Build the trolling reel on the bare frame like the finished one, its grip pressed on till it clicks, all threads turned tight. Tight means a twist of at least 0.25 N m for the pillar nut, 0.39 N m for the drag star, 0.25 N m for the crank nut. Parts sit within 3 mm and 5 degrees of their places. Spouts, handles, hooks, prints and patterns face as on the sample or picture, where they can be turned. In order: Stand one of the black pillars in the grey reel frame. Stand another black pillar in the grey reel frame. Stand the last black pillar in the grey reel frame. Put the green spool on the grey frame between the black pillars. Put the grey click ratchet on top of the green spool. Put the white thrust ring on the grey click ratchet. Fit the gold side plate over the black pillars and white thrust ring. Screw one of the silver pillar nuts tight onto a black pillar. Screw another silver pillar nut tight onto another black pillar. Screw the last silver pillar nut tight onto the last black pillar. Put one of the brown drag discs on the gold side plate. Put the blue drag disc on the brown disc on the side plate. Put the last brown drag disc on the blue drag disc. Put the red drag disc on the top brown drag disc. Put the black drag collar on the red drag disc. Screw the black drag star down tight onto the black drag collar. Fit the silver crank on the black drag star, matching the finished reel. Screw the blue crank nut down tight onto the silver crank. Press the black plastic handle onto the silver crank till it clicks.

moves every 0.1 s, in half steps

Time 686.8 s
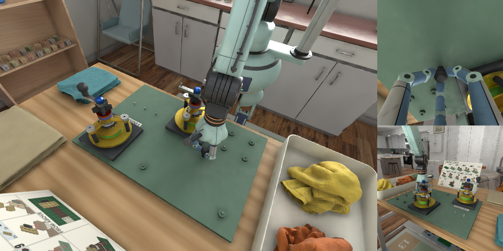C549 R523625334500600500484500599023t500481646i518511646m484510646e542491380

R500450502
R499428506
R493414515
R488410524i488492494m511493494
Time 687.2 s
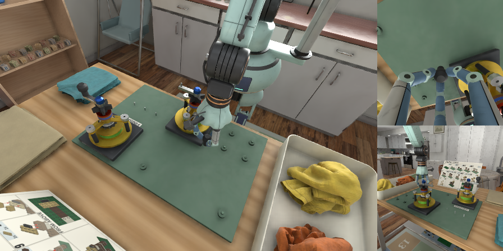C549 R522609337500600500485500599023t500482646i518511646m484509646e544481388

R482412535
R475414546t500511495i486492493m513493493
R471422555t500512495i484491492m514492493
R468432560t500513494i484491491m515491492
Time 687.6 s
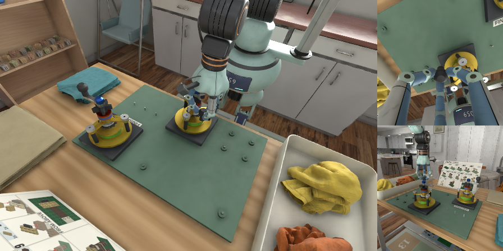C549 R516591347500600499484501599023t500482646i518511646m484509646e547470402

R465436566
R463440572i484490491
R460444575
R460450575
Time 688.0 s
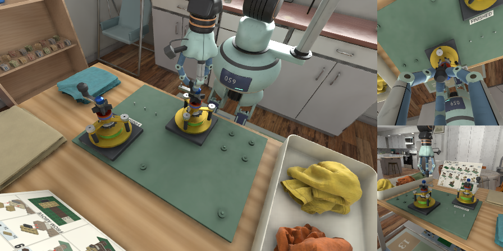C549 R508578363500600499484501599022t500482646i518511646m484509646e549461416

R464458570
R467466564
R472484551
R479502538
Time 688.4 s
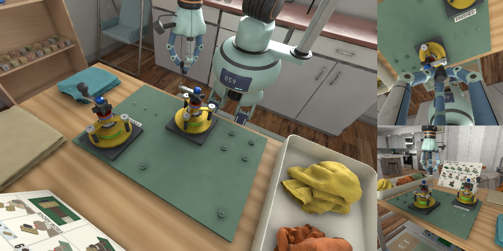C549 R501573376500600499484501599022t500482646i518511646m484509646e552458424

R488514518
R497520505
R500516500
hold
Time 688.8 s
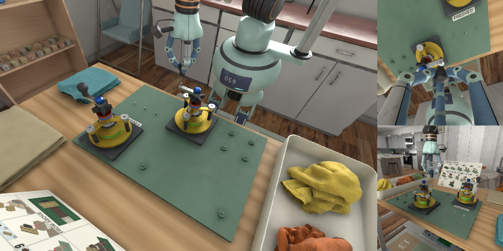C549 R500576377500600500485500599022t500482646i518511646m484509646e551458424

hold
hold
hold
R500508500
R500518500500500502500
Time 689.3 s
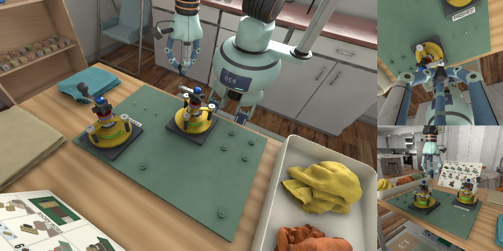C549 R500577377500600500485500599022t500482646i518511646m484509646e550459423

R500526500
R500530500497500503500
R500526500
R500518500m515492492
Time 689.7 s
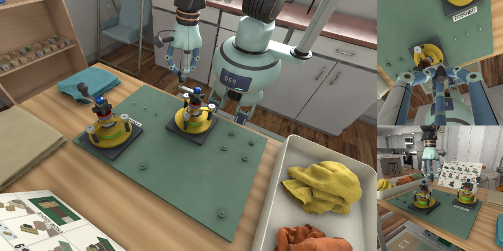C549 R500583377498600499484501599022t500482646i518511646m484509646e548460421

R500514500
R500512500
R498512498
R500512500
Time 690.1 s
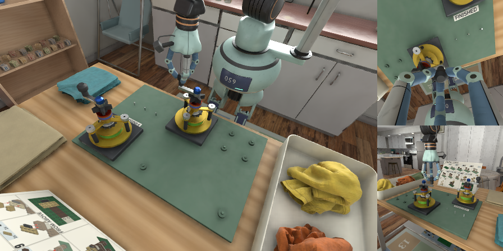C549 R500585377498600499484501599022t500482646i518511646m484509646e547461420

R500508500
hold
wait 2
Rt500520489i476485484m523487485
Rt500527483i467480475m532482476
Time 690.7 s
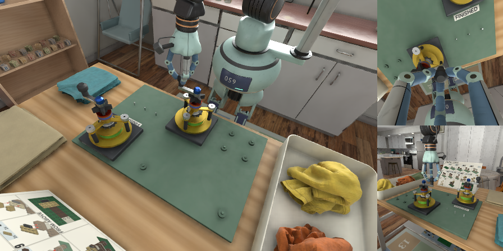C549 R500586377498600499484501599022t500482646i518511646m485509646e546461420

R500504500t500528483i466480474m532482475
R500508500m532482475
R500510500t501525485i468481476m529483478
R500512500t501520489i473484482m524486484
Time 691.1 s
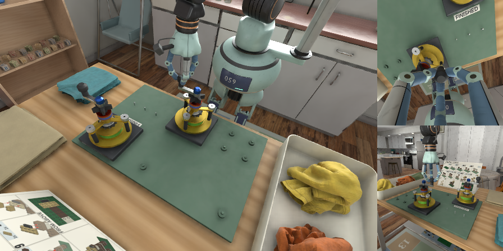C549 R500587377498600499485501599021t500483646i518511646m485509645e546461419

R500516500t501523487i470482479m527484481
R500520500t501525485i468481476m530483478
R500524500t500527484i467480475m532481475
R500526502
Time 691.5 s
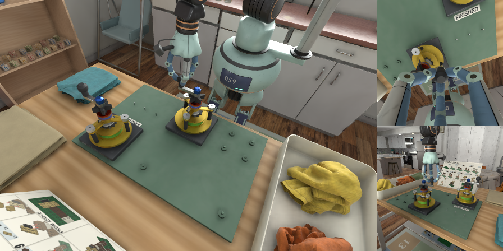C549 R500587377497600498484501599021t500483645i518511645m485509645e546461419

hold
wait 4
R500520502
R500516502
R500510502
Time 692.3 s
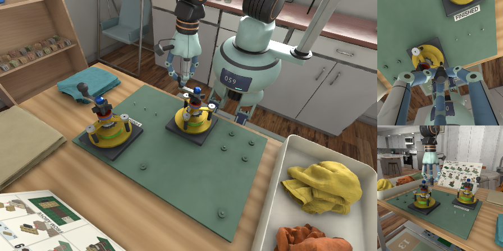C549 R500587377497600498485501599021t500483645i518510645m485509645e546461419

R500504502
R500498502
R500496500
R500496500
